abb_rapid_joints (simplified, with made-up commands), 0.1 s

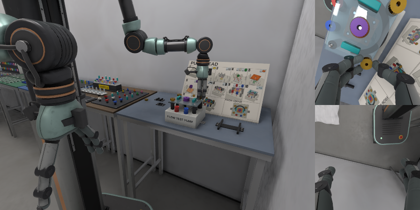R joints -44 19 125 13 -80 -79, 182 -290 137, 0 0 -100, 0 100 0, 126, tips 0 -75 146, 12 74 147, -12 74 147. L joints 3 10 89 10 -91 -85, 432 301 124, 0 0 -100, -9 100 0, 16, tips 0 17 145, 12 -16 146, -12 -16 146. Torso joints 945. Base. Camera 412 -512 374, -22 91 -35, 97 23 -2
T_ROB_R: MoveAbsJ [-44.1,18.6,125.3,13.5,-80.1,-79.2], v10, fine, tool0;
T_ROB_R: g_MoveTo 126.1;
T_ROB_R: Set_thumb [0.0,-74.9,145.6];
T_ROB_R: Set_index [11.5,73.6,146.7];
T_ROB_R: Set_middle [-11.5,73.6,146.7];
T_ROB_L: MoveAbsJ [2.7,10.3,88.7,10.3,-91.3,-85.1], v10, fine, tool0;
T_ROB_L: g_MoveTo 16.1;
T_ROB_L: Set_thumb [0.0,17.2,145.3];
T_ROB_L: Set_index [11.5,-15.8,146.4];
T_ROB_L: Set_middle [-11.5,-16.2,145.9];
Set_torso [945.0];
Set_base [0.0,0.0,0.0];

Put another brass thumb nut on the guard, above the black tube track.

T_ROB_L: MoveAbsJ [2.6,10.2,88.7,10.2,-91.3,-68.6], v10, fine, tool0;
T_ROB_L: g_MoveTo 21.0;
T_ROB_L: Set_thumb [0.0,20.2,145.3];
T_ROB_L: Set_index [11.5,-18.8,146.4];
T_ROB_L: Set_middle [-11.5,-19.2,145.9];
